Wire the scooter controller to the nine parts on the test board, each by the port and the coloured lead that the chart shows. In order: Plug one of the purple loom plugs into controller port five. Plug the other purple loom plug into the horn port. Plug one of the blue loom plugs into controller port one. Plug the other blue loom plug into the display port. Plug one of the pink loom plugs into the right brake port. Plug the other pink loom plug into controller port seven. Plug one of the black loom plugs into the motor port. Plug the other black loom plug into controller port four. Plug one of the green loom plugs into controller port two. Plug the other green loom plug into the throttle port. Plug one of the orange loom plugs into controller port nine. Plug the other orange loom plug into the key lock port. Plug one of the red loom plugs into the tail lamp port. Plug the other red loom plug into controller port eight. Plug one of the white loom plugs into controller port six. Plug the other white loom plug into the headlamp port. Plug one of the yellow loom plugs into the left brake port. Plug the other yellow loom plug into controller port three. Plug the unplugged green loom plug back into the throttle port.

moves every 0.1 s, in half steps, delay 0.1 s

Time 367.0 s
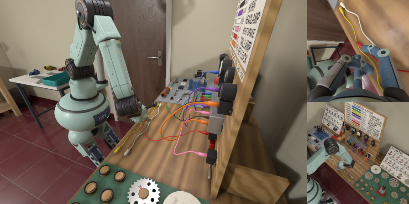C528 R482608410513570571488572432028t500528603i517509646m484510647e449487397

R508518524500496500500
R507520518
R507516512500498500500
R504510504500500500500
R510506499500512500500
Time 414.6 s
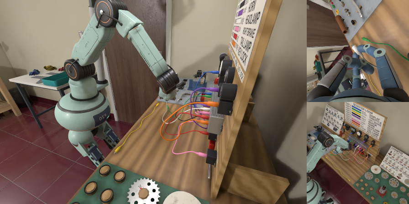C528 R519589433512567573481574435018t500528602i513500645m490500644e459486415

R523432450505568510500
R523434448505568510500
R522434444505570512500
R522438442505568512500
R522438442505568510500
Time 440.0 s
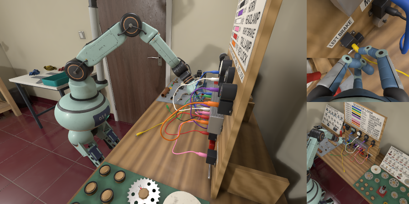C528 R571596420553567448424565505016t500528601i509506642m492505643e474496446

R527500488498498498500
R523498488
hold
R517502491t500500501
R502506496t500500502
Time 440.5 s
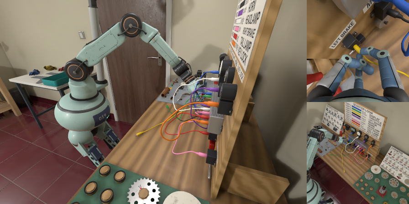C528 R572595420553567448424564504020t500528601i509509643m492509643e474496446

R486510501
R488508501
hold
Rt500500498i483497489m517497489
Rm517498490
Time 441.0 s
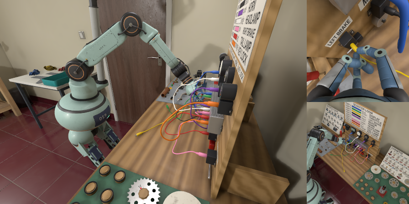C528 R570597420554566448424565504014t500528602i508500641m492500642e474495446

Ri502502499m498502499
Ri509505499m491505499
hold
Rt500500501i509505499m491505499
Rt500500502i506505504m493506504
Ri501503505m498504505
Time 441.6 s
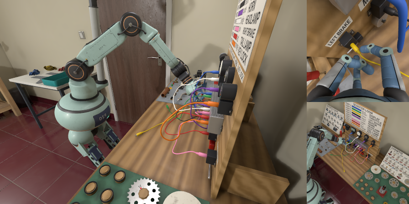C528 R570597420554566448424565504026t500528601i517505639m484505640e474495446

Ri497502504m502502504
Ri497501503m502501503
Rt500500498i499501502
Ri500501502
hold
hold
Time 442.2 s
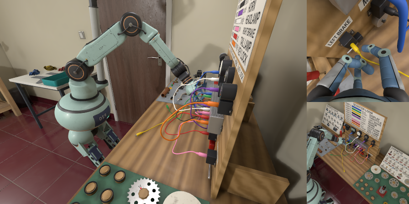C528 R570597420554566448424565504029t500528601i517509646m483509646e474495446

R485488511m501500500
R465472522500504500500t500500501
R441460524500514498500t500500502
R423456519502526494500
R414460502501544490500
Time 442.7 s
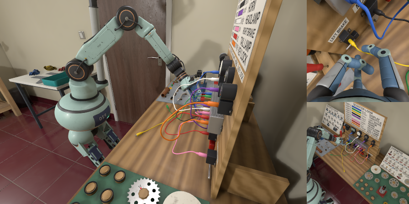C528 R561590424552565444426567509028t500528602i517509646m483509646e469489449

R411466486501560488500
R414478476501568488500
R418486470501572486500
R418496468503574486500
R420506467503572486500
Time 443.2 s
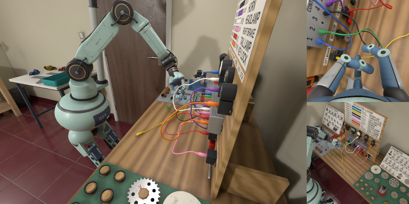C528 R536583419522561424452575546028t500528603i517509646m484509646e463482452

R421518465501572486500
R423526465501572488500
R425532465501572486500
R427538465503572486500
R427542465503572486500
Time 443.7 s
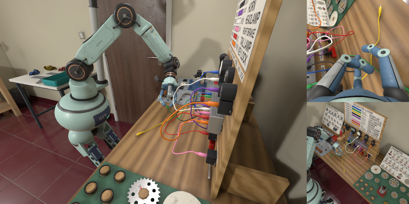C528 R514589410480563424501577564028t500528603i517509646m484509646e467486449

R429546465501570486500
R429550463501566486500
R423554457503562488500
R427546455503544490500
R435538452502528494500
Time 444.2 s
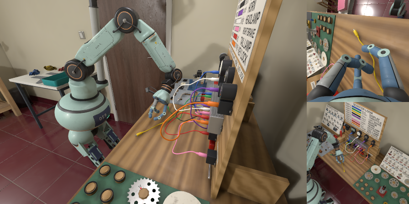C528 R493603400449568448547573550028t500528603i517509646m484509646e471491437

R459522459
R486506467
R499498482500500500500
hold
hold
